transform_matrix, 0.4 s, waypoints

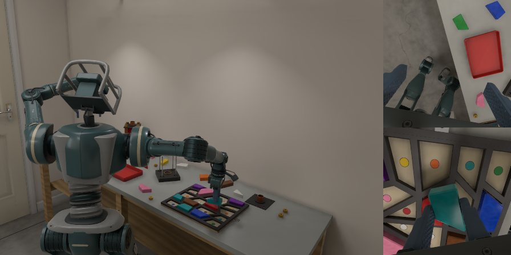R 81 -569 77, 0 2 -100, -94 35 0, 37. L 477 149 374, 0 0 -100, 35 -94 0, 110. Base. Camera -1160 -389 764, 96 -4 -26, -3 -100 4
right matrix: -0.349 -0.937 0.005 0.081 -0.937 0.349 0.016 -0.569 -0.016 0.001 -1.000 0.077; gripper: 0.037
left matrix: 0.936 0.353 -0.003 0.477 0.353 -0.936 -0.004 0.149 -0.005 0.003 -1.000 0.374; gripper: 0.110
base: 0.000 0.000 0.000

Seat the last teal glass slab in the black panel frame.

right matrix: -0.648 -0.761 0.006 0.025 -0.761 0.648 0.016 -0.581 -0.016 0.006 -1.000 0.058; gripper: 0.000
left matrix: 0.935 0.353 -0.003 0.477 0.353 -0.935 -0.004 0.149 -0.005 0.003 -1.000 0.374
